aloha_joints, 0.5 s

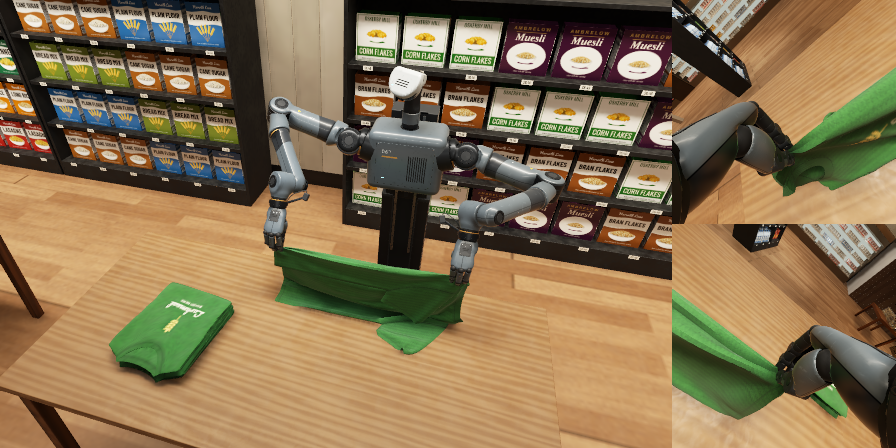R joints 33 112 -49 132 68 -42 53, 498 -360 245, -8 0 -100, 100 -1 -8, 0, tips 18 45 120, 25 60 125, 6 58 126, -13 50 121. L joints 30 81 -24 117 -114 72 -139, 505 239 246, -9 0 -100, -100 1 9, 0, tips 16 -35 124, 24 -51 125, 6 -53 126, -13 -48 121. Torso joints 717. Base. Camera 1628 168 1253, -77 -22 -60, -28 96 0
[0.516, 1.409, -0.423, 2.046, -1.989, 1.253, -2.424, 0.00, 0.016, -0.035, 0.124, 0.024, -0.051, 0.125, 0.006, -0.053, 0.126, -0.013, -0.048, 0.121, 0.576, 1.950, -0.847, 2.311, 1.192, -0.732, 0.930, 0.00, 0.018, 0.045, 0.120, 0.025, 0.060, 0.125, 0.006, 0.058, 0.126, -0.013, 0.050, 0.121, 0.717, 0.000, 0.000, 0.000]

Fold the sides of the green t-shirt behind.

[0.550, 1.320, -0.495, 1.952, -2.053, 1.237, -2.460, 0.00, 0.022, -0.077, 0.102, 0.022, -0.026, 0.112, 0.006, -0.039, 0.117, -0.013, -0.048, 0.121, 0.571, 1.791, -0.859, 2.206, 1.133, -0.799, 0.902, 0.00, 0.022, 0.072, 0.105, 0.023, 0.035, 0.114, 0.006, 0.045, 0.119, -0.013, 0.050, 0.121, 0.717, 0.000, 0.000, 0.000]
